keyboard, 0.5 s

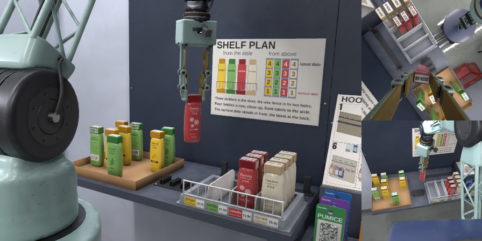R 46 129 1213, -2 100 1, -95 -1 -31, 49. Base. Camera 453, 0 18 98, 100 -2 0

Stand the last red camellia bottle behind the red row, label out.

> d107 f29 s41 e41 x6
